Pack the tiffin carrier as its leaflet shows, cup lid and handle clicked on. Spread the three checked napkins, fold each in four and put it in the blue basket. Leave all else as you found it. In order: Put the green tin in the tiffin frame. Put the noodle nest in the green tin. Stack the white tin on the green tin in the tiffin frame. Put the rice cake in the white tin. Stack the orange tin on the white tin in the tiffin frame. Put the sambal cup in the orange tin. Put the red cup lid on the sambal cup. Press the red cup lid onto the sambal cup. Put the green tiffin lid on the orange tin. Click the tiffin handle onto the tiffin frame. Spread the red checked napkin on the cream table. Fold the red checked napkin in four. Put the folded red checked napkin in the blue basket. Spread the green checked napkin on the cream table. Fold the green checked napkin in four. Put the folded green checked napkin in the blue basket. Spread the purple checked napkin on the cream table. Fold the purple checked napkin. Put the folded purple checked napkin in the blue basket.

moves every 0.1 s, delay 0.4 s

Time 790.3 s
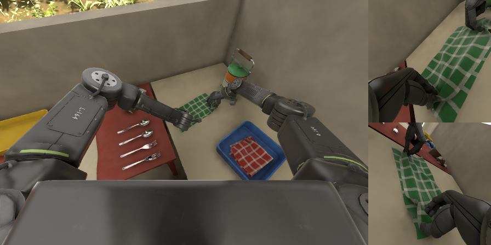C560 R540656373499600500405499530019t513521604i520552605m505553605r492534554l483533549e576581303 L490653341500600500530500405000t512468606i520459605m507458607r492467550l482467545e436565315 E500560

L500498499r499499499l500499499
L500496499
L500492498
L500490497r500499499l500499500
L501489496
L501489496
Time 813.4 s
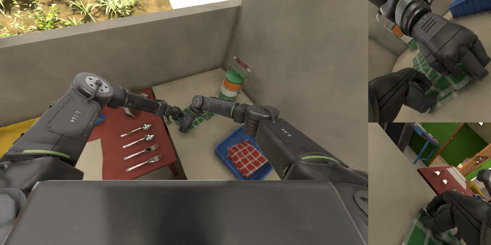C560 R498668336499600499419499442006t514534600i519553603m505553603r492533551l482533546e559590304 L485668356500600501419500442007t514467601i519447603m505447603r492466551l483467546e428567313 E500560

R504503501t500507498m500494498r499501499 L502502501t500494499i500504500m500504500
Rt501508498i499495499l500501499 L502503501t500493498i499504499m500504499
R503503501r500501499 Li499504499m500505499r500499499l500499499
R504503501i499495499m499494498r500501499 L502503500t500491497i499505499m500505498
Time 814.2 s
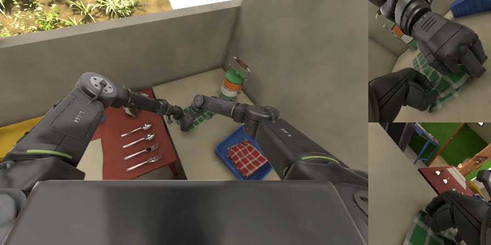C560 R500668338499600499419499442002t514535602i519550604m505550604r492535548l482535543e559590304 L486668357500600501419501442001t514466602i519453603m505453603r492465548l482465543e430568314 E500560

R503503500m500493497 Li500505499
Lt501489496
hold
L500503499i499505498
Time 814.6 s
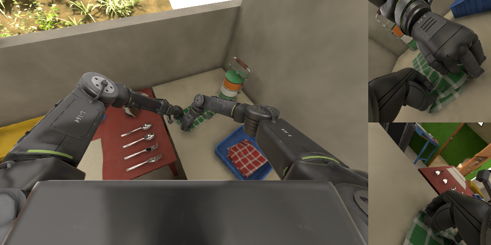C560 R500668338499600499419499442001t514535602i519549604m505549604r492536547l482535543e559590304 L487668358500600501419501442000t514466602i519453604m505454604r491464547l482465542e431568314 E500560

Lm500506498
hold
R502502499
R502499499 L500499499
R502496499 L500495499i499506498
R502493500t500510496 L500492499t501488495
R501489499m500494498 L500489499
R501487499500501500500 L500487498t500487496
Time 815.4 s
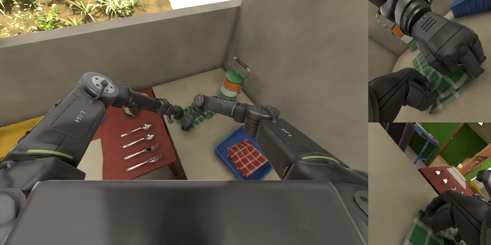C560 R501668338499600499419499442000t514535602i519549604m505548604r492536547l482535543e559589304 L487668357500600501419500442000t514467602i519453604m505455604r491464547l482465542e431567314 E500560

R501486498t501510496i500493498 L500486499500501500500
R501486499t501511496 L501485500m499505497
R501486499500501500500 L502486501t501487495i499509497m499506497
R501486500i499493497m499494497 L503486501500501500500
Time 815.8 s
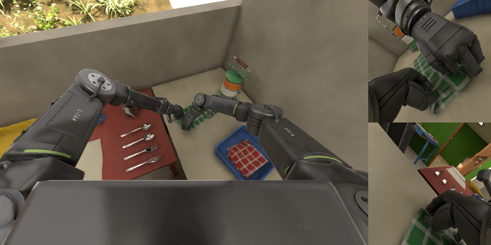C560 R501665337499600499419499442000t514536602i519549604m505547604r492536547l482535543e562588304 L487665357500600501419500442000t514467603i519453604m505455604r491464547l482465542e430564314 E500560

R502486500500501500500t500512495m499493497 L502486500m500507497
R501485499500501500500i498492497 L502485500500502500500
R502486499 L501486499
R501490499500501500500 L501490499
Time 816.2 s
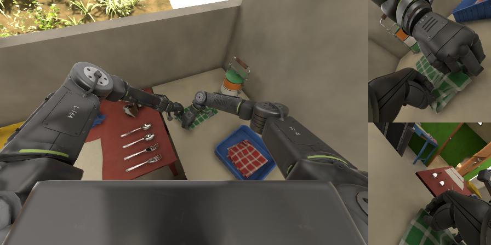C560 R501661338499600499418499443000t514535603i520548605m505547604r492536547l482535543e564586304 L487661357500600500418500443000t514466603i519453605m505454604r491464547l482465542e430560315 E500560

Lt500486494
hold
hold
hold
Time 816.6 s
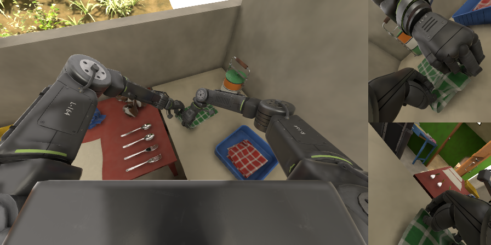C560 R502656338499600499417499444000t514535603i519548605m504547604r492536547l482535543e567584305 L488656358500600500417500444000t514466603i519453605m505455604r491464547l482465542e431555315 E500560

L500499499
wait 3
Le500503500
Le500503499
Le500503499
Le500502499
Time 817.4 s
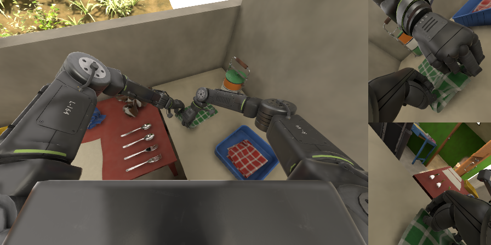C560 R502656338499600499417499444000t514535603i519548605m504547604r492536547l482535543e567584305 L488656358500600500417500444000t514466603i519453605m505455604r491464547l482465542e431555315 E500560

Le500502499
L501500498e501503499
Le461543484
Le450565475
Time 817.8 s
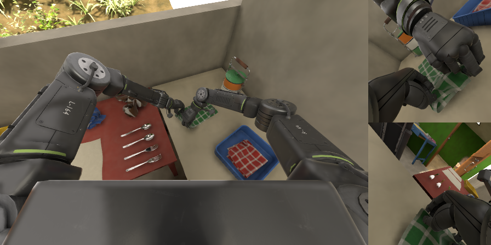C560 R502656338499600499417499444000t514535603i519548605m504547604r492536547l482535543e567584305 L488656358500600500417500444000t514466603i519453605m505455604r491464547l482465542e430555315 E500560

Le452570470
Le468560470
Le484548474
R501498499 L498498499e492543476
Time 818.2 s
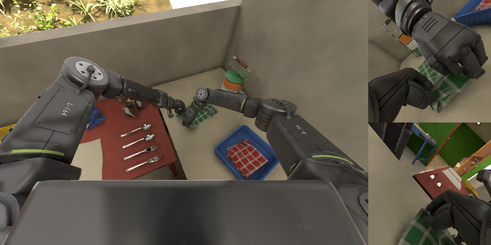C560 R501656338499600499417499444000t514535603i519548605m504547604r492536547l482535543e567584305 L490656358500600502418501443000t514466603i519453605m505455604r491464547l482465542e423564313 E500560

R500491498500501500500 L499491499e494528483
R499481498 L498481499501501500500
R497473497500502500500e509486504 L498473499501502500500
R497470497500502500500e510484504 L499470498501503500500
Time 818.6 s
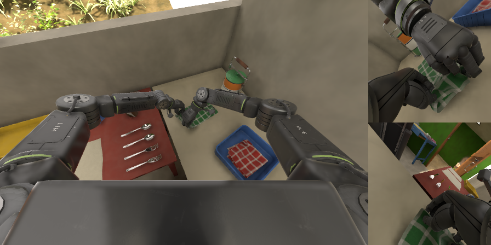C560 R502656338499600499417499444000t514535603i519548605m504547604r492536547l482535543e567584305 L489656358500600500417500444000t514466603i519453605m505455604r491464547l482465542e415582303 E500560

R497469497500503500500e509484504 L499469498
R497469497e509485503 L500469498500502499500
R497469497500502501500e508486503 L500469498500502499500
R497469497500502501500e507486503 L500469498500503500500
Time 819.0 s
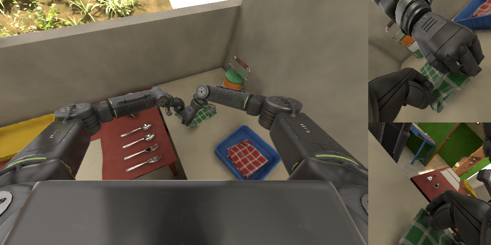C560 R501648337499600500416499445000t514535603i519548605m504547604r492536547l482535543e570580306 L488649357500600501416500446000t514466603i519453605m505455604r491464547l482465542e411583301 E500560

R497469497499503500500e506486503 L500469498500503500500
R496469497499503500500e504487503 L499469498
R495470496e503487503 L497470497500503500500
R492471495500503500500e503486503 L494470496
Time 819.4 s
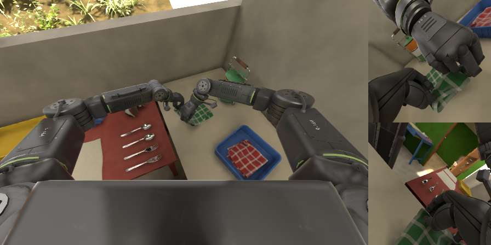C560 R500638337499600500415499448000t514535603i519548605m504547604r492536547l482535543e574574307 L487638357500600501415501448000t514466603i519453605m505455604r491464547l482465542e408579302 E500560

R490471493500503500500 L493471495500503500500
R489471493500503500500 L491471494499503500500
R489471493500503500500 L492471494499503500500
R490471493500503500500 L491471494500503500500
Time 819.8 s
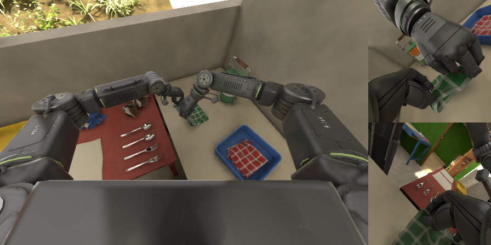C560 R498628336499600499413499450000t514535603i519548605m504547604r492536547l482535543e576570307 L487628357500600501413501451000t514466603i519453605m505455604r491464547l482465542e406574303 E500560

R490471493500503500500 L492471495500503500500
R490472493500503500500 L491471494500503500500
R489472493500503500500 L492471494500503500500
R489472493500503501500e496485504 L492471494500503500500
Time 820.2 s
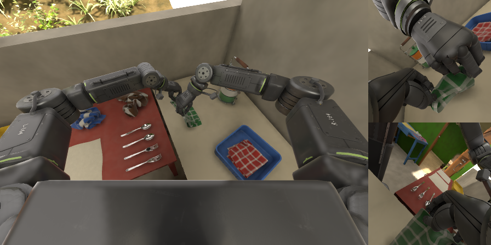C560 R494618334499600499411499454000t514535603i519548605m504547604r492536547l482535543e576565309 L484619355501600501412501453000t514466603i519453605m505455604r491464547l482465542e402569302 E500560

R488472493500503501500 L490472494500503500500
R487473493 L490473494500503500500
R486474492500503500500 L488474494500503500500
R486474492500503500500 L488475493500503500500
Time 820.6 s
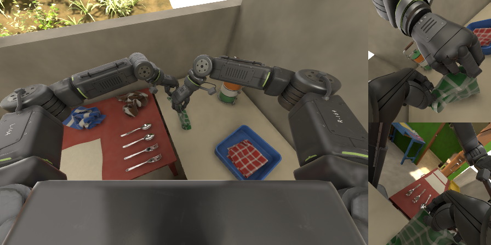C560 R491609332499600499410499457000t514535603i519548605m504547604r492536547l482535543e576560310 L481609354501600501410501456000t514466603i519453605m505455604r491464547l482465542e399565301 E500560

R486475492500503500500 L488475493499504500500
R486476493500503500500 L488476493
R490482494 L492482495
L496489497500501500500
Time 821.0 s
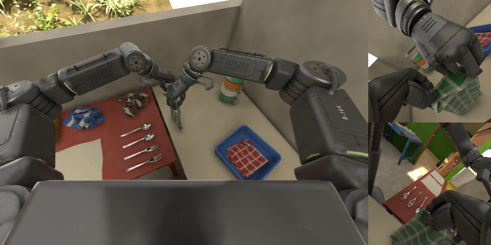C560 R486601330499600499408499460000t514535603i519548605m504547604r492536547l482535543e574556311 L477601352501600501408501460000t514466603i519453605m505455604r491464547l482465542e395562299 E500560

hold
hold
hold
hold
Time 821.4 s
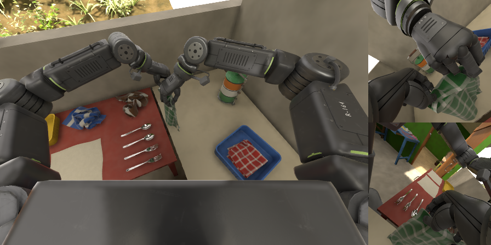C560 R483594329499600500407499462000t514535603i519548605m504547604r492536547l482535543e572553312 L474594351501600501408501462000t514466603i519453605m505455604r491464547l482465542e393559298 E500560

hold
hold
hold
hold
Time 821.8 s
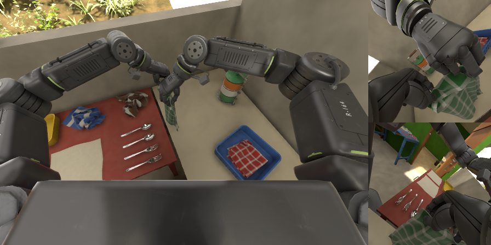C560 R482594328499600499407499462000t514535603i519548605m504547604r492536547l482535543e572553312 L474594351501600501407501462000t514466603i519453605m505455604r491464547l482465542e393559298 E500560

hold
hold
hold
hold
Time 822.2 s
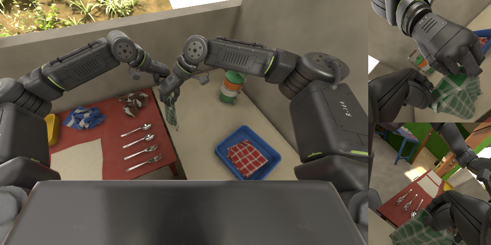C560 R482594328499600499407499462000t514535603i519548605m504547604r492536547l482535543e572553312 L474594351501600501407501462000t514466603i519453605m505455604r491464547l482465542e393559298 E500560

hold
hold
hold
hold
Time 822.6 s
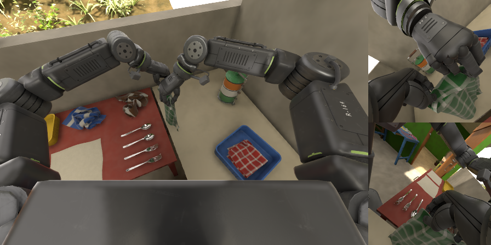C560 R482594328499600499407499462000t514535603i519548605m504547604r492536547l482535543e572553312 L474594351501600501407501462000t514466603i519453605m505455604r491464547l482465542e393559298 E500560

hold
R501504498 L501505498
R502510498e501503500 L502510498e502502501
R502514498 L503515497500500501500e502504501
R503515498 L503516498e503504502
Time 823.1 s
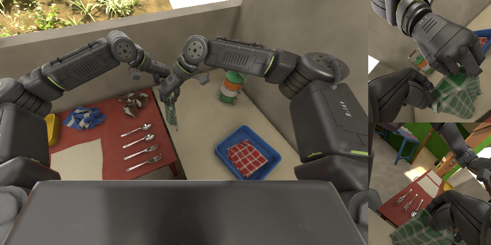C560 R482594328499600499407499462000t514535603i519548605m504547604r492536547l482535543e572553312 L474594351501600501407501462000t514466603i519453605m505455604r491464547l482465542e393559298 E500560

R506515500 L507515499
R510515502 L510515502
R513514504 L513514503
R515514504 L515514504
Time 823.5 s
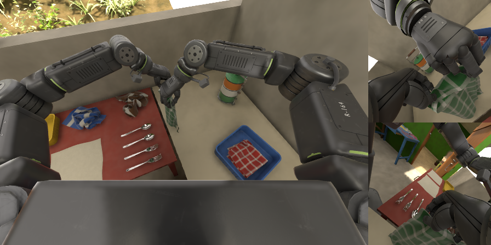C560 R483598328499600499407499462000t514535603i519548605m504547604r492536547l482535543e572554312 L474598350500600501407500462000t514466603i519453605m505455604r491464547l482465542e393560298 E500560

R517515505 L517514505
R518515506 L518515506
R519516506 L519516506
R519516506 L519516507
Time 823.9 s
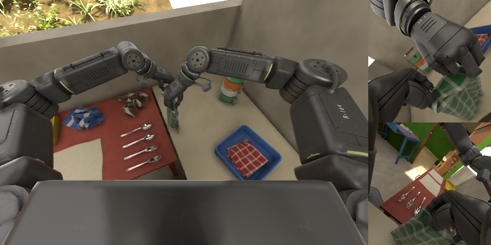C560 R486603329499600499407499462000t514535603i519548605m504547604r492536547l482535543e575557311 L478603351500600500407500462000t514466603i519453605m505455604r491464547l482465542e396562300 E500560

R520516507 L519516507
R520515507e509505495 L519515506
R519515507 L519515506
R518514506 L519515506
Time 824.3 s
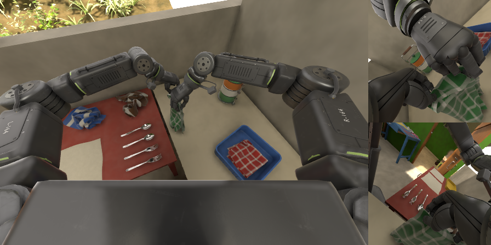C560 R492608332499600499407499462000t514535603i519548605m504547604r492536547l482535543e579560308 L484609354500600500407500462000t514466603i519453605m505455604r491464547l482465542e402565303 E500560

R518515506 L519514506
R519515506 L519514506
R519514506 L518514506
R519514506 L518514506
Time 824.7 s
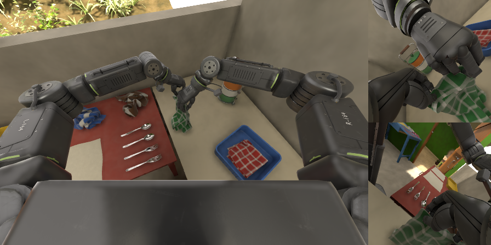C560 R499614334499600499407498462000t514535603i519548605m504547604r492536547l482535543e582562307 L490614357500600500407500462000t514466603i519453605m505455604r491464547l482465542e408568306 E500560

R518514506 L518514506
R518514506 L518514506
R518514507 L518514506
R518514507 L518514507
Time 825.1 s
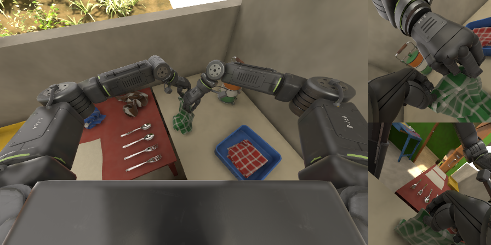C560 R505619337499600499407498462000t514535603i519548605m504547604r492536547l482535543e584564304 L496619359500600500407500462000t514466603i519453605m505455604r491464547l482465542e414570308 E500560

R518514507 L518514507e524504505
R519513506 L519513506
R519513506 L519513506
R519513507 L519512506
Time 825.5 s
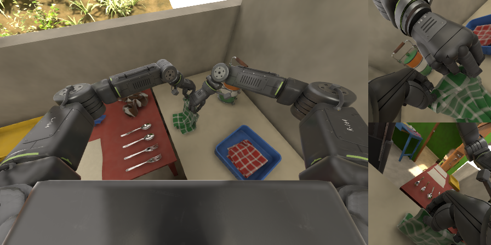C560 R511624339499600499407498462000t514535603i519548605m504547604r492536547l482535543e586567303 L502624362500600500407500462000t514466603i519453605m505455604r491464547l482465542e421573310 E500560

R519513507 L519513507
R519513507 L519512507
R519513507e501503498 L519513507
R519513507e500503499 L519512506
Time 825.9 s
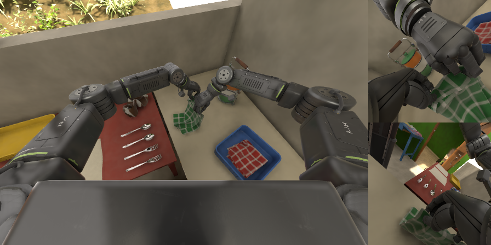C560 R517629342499600499407498462000t514535603i519548605m504547604r492536547l482535543e588569301 L509629364500600500407500462000t514466603i519453605m505455604r491464547l482465542e429575311 E500560

R519513506e500504499 L519513506
R519512507e499505499 L519512506
R520510507e499504499 L519510507
R520507507 L520507507
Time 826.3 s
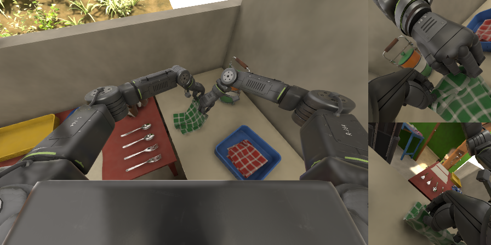C560 R524633345499600499407498462000t514535603i519548605m504547604r492536547l482535543e589571300 L515634367500600500407500463000t514466603i519453605m505455604r491464547l482465542e438577311 E500560

R520505507 L520505507
R518504507 L518504506
R513502505 L513502504
hold
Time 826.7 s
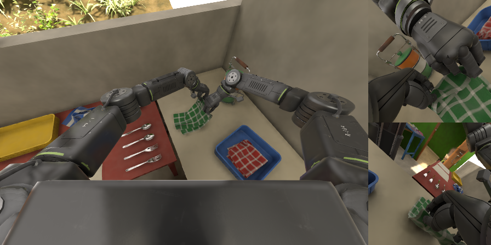C560 R531637347499600499407498462000t514535603i519548605m504547604r492536547l482535543e589572299 L522637370500600500407500462000t514466603i519453605m505455604r491464547l482465542e449578310 E500560

hold
hold
hold
hold
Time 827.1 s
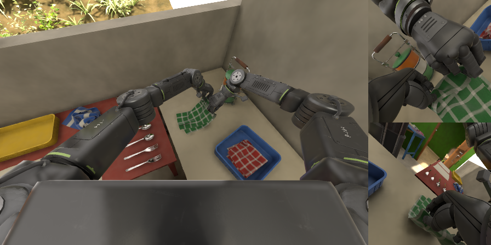C560 R536639350498600499407498462000t514535603i519548605m504547604r492536547l482535543e589572299 L527639372500600500407500462000t514466603i519453605m505455604r491464547l482465542e459577309 E500560

hold
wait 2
R498499498 L497498496
hold
hold
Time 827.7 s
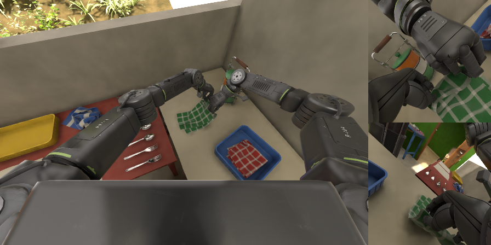C560 R536639350499600499407499462000t514535603i519548605m504547604r492536547l482535543e589572299 L528639372500600501407500462000t514466603i519453605m505455604r491464547l482465542e460577309 E500560

hold
hold
R493503497 L493502496500501500500
R488506495 L488505494
R483509493500501500500 L483508493
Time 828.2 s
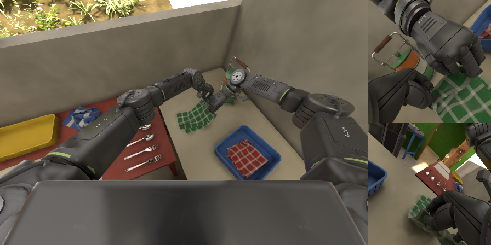C560 R536639350499600499407499462000t514535603i519548605m504547604r492536547l482535543e589572299 L527639372500600501407500462000t514466603i519453605m505455604r491464547l482465542e458577309 E500560

R481509492 L481509492500501499500
R481510493 L482509492
R482510493 L483509492500502500500
R482510492501501501500 L483509492
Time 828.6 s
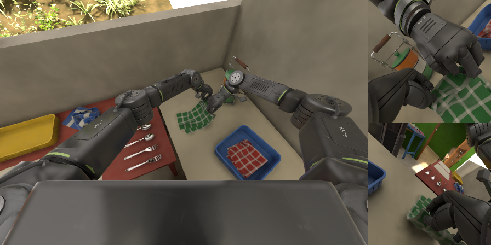C560 R533640349499600499407499462000t514535603i519548605m504547604r492536547l482535543e588573299 L524640371500600501407500463000t514466603i519453605m505455604r491464547l482465542e454579309 E500560

R481509492 L482509492500502500500
R481508492501502500500 L481509492
R481508492500502500500e491503505 L481508492
R482508492 L482508492500501500500e483503499
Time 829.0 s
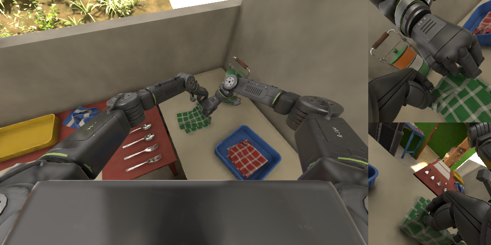C560 R527644347499600499407498463000t514535603i519548605m504547604r492536547l482535543e586576299 L519644369500600501406500465000t514466603i519453605m505455604r491464547l482465542e448582309 E500560

R483508493500501500500 L483508493
R484507493 L485507493500502500500
R485507493500501500500 L486507493
R486508493 L486507493
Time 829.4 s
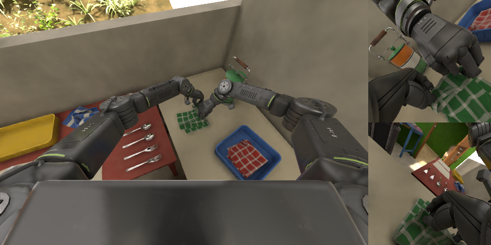C560 R521647344498600500406498465000t514535603i519548605m504547604r492536547l482535543e584577300 L513647367500600501406501466000t514466603i519453605m505455604r491464547l482465542e441584308 E500560

R485508493500501500500 L486508493
R485510493 L485510493
R484512494 L484512493
R485514494 L484514493
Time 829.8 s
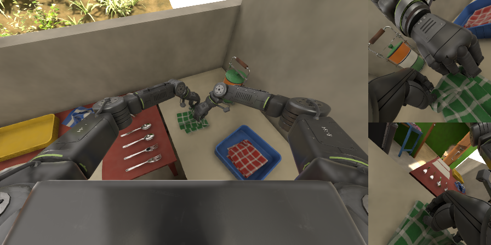C560 R516650342498600500406498466000t514535603i519548605m504547604r492536547l482535543e582578301 L509649365500600501405501467000t514466603i519453605m505455604r491464547l482465542e436585307 E500560

R484515494 L484514494
R487514494 L487514494
R490513495 L490513495
R492512495 L492512495
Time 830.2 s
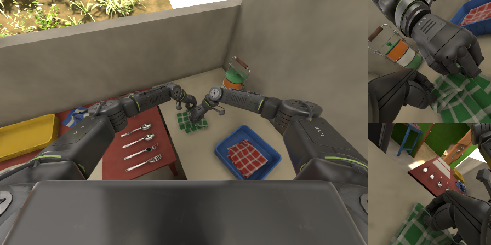C560 R511654341498600500406498466000t514535603i519548605m504547604r492536547l482535543e579581301 L504653363500600501405501467000t514466603i519453605m505455604r491464547l482465542e432587306 E500560

R493511496 L493511495
R495507497 L495507497
L497504498
hold
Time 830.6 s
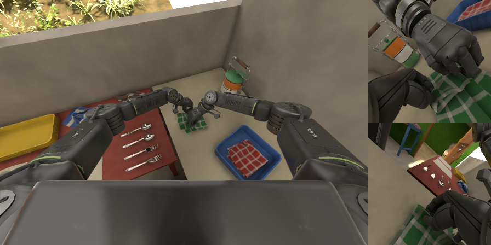C560 R507659339498600500406498466000t514535603i519548605m504547604r492536547l482535543e576584301 L500658362500600501405501467000t514466603i519453605m505455604r491464547l482465542e430589304 E500560

hold
hold
hold
hold
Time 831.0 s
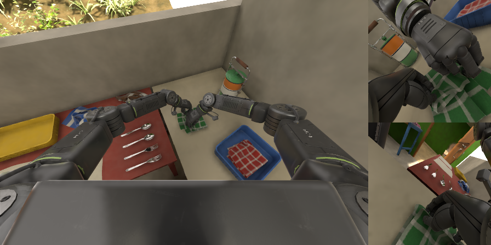C560 R506661339498600500406498466000t514535603i519548605m504547604r492536547l482535543e574585301 L499661361500600501405501467000t514466603i519453605m505455604r491464547l482465542e430591303 E500560

L501499499
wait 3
L500499499
hold
hold
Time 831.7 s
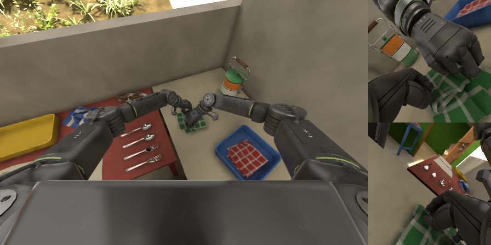C560 R506661339498600500406498466000t514535603i519548605m504547604r492536547l482535543e574585301 L499661361500600501405501467000t514466603i519453605m505455604r491464547l482465542e430591303 E500560

R501503499 L500502499
R501506499 L501505499
R502508499500501500500 L501507499
R502508499 L501507499
R501508499 L501507499
R501507499 L501507500
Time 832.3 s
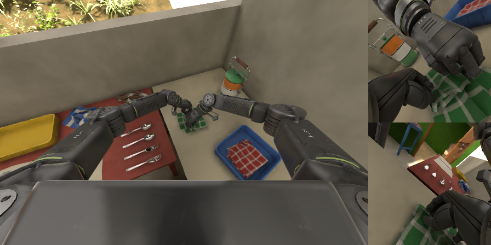C560 R506661339498600500406498467000t514535603i519548605m504547604r492536547l482535543e574586301 L499661361500600501405501467000t514466603i519453605m505455604r491464547l482465542e431591303 E500560

R501507499 L501507500
R501507499 L501506500
L500504499
R500502499500500499500 L500502498
